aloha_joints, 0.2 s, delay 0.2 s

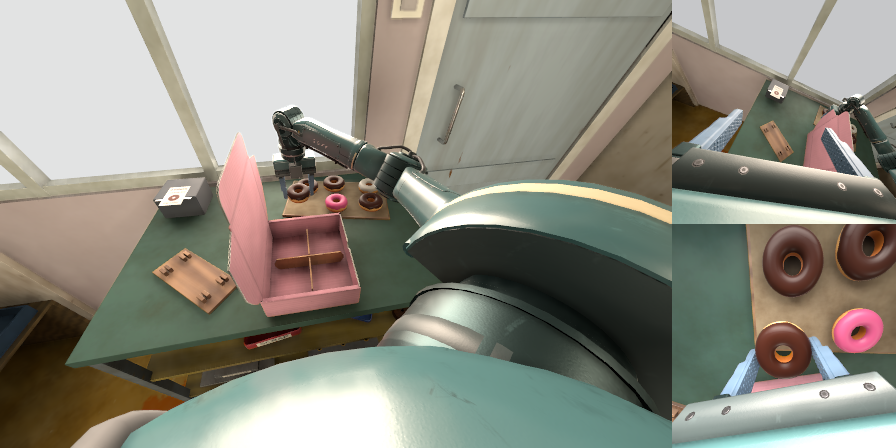R joints 67 40 -52 63 -116 100 46, 575 -360 74, 0 0 -100, -52 -85 0, 68. L joints 96 48 -44 117 -97 87 47, 453 140 450, 70 -45 -55, -44 -88 16, 110. Torso joints 386. Base. Head -44 44. Camera 89 -56 478, 52 -50 -69, -69 -73 0
[1.683, 0.839, -0.772, 2.041, -1.695, 1.526, 0.816, 1.00, 1.165, 0.699, -0.910, 1.097, -2.030, 1.753, 0.797, 0.62, 0.386, 0.000, 0.000, 0.000, -0.759, 0.765]

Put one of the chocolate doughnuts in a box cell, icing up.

[1.683, 0.839, -0.771, 2.041, -1.695, 1.526, 0.816, 1.00, 1.062, 0.809, -0.813, 1.438, -1.964, 1.809, 1.262, 0.52, 0.386, 0.000, 0.000, 0.000, -0.759, 0.765]
